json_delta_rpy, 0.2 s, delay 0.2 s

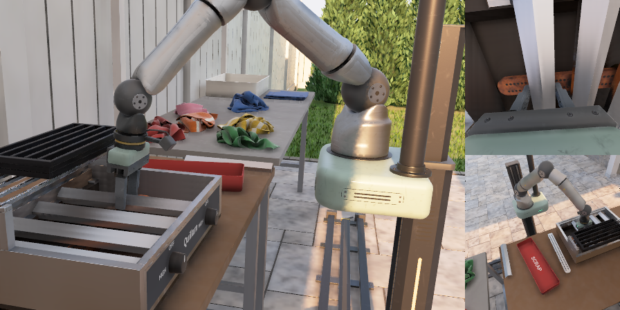R 537 331 71, 9 0 -100, 1 100 0, 50. Camera 111 1259 441, 20 -95 -26, -98 -21 3

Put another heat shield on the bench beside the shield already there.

{"arm": {"position": {"x": 0.1, "y": -0.3, "z": 23.5}, "grip": 0.36}}
